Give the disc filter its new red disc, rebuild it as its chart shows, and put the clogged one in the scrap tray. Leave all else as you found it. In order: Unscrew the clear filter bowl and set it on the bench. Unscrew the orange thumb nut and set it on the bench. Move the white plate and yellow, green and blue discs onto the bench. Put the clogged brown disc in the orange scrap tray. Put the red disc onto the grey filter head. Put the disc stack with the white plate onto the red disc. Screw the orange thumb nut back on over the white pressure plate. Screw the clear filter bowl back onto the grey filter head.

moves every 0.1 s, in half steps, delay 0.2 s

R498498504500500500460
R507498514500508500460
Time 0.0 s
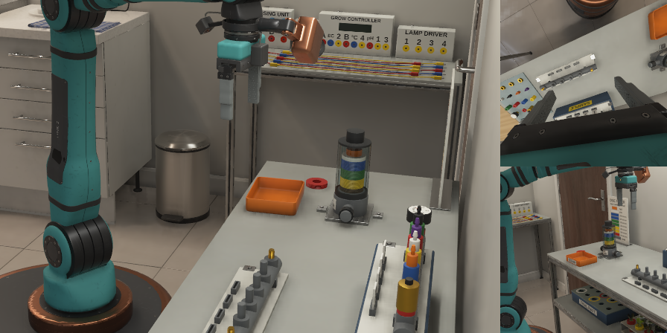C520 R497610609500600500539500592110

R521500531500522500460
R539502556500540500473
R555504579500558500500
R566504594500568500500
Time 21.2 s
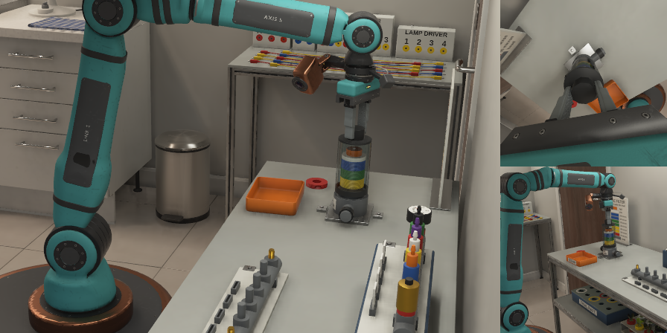C520 R562649697500600500444500417041

hold
R496492500500498500500
hold
hold
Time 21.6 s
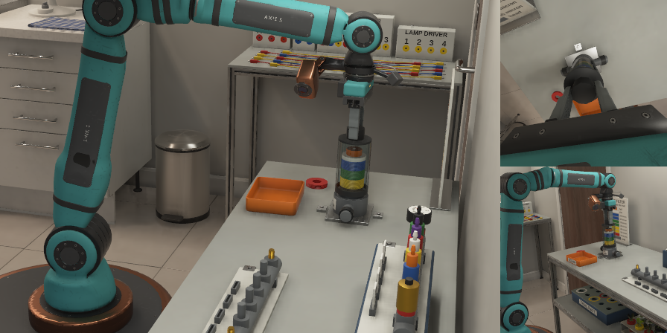C520 R562649697500600500469500405041

R497492501500502500511
hold
R498494499
hold
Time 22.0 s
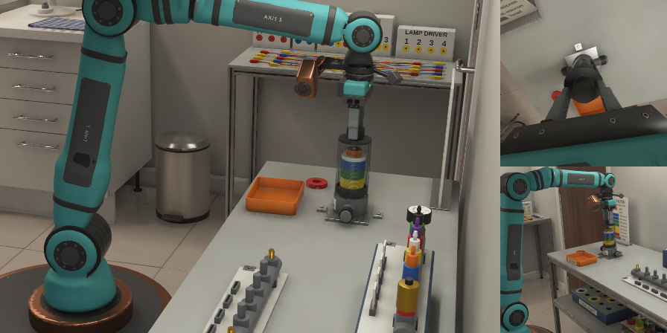C520 R562648697500600500469500405052

R498500499500506500500
R496498498500544500500
R496498498500586500500
R498500499500616500500
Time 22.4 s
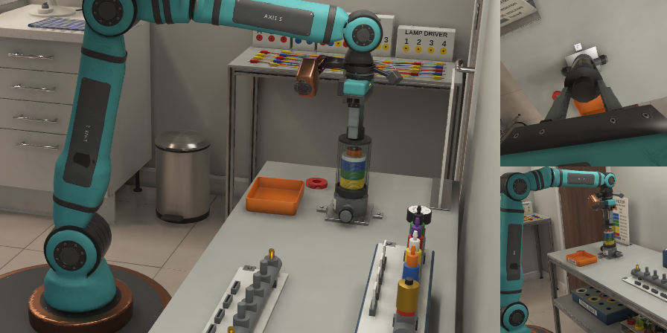C520 R562648697500600500466500406052

R498500499502626501500
R498500499502628501500
R498498499501628498500
R497498501501628498500
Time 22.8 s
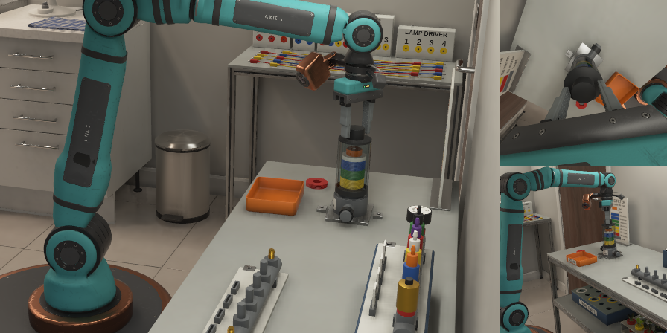C520 R562648697500600500413500450052

R497498501501626498500
R496500498500626500500
R496500498500626500500
R498498499500628500500
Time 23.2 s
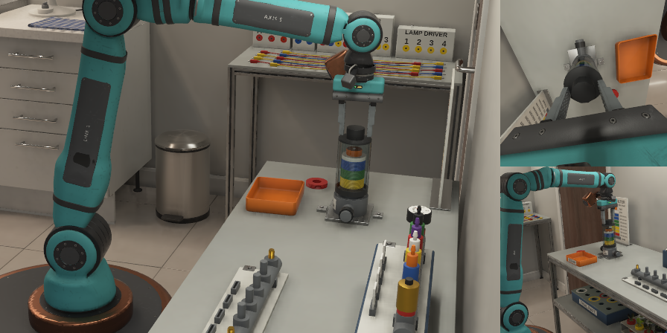C520 R562648697500600500404500528052

R498498499501628498500
R498498499501628498500
R496498498501626498500
R497496501500626500500
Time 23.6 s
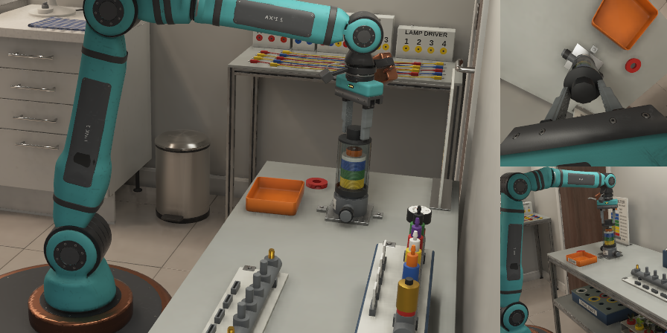C520 R562649697500600500453500588052

R497496501500628500500
R498498499498628499500
R498498499498628499500
R498498499500626500500
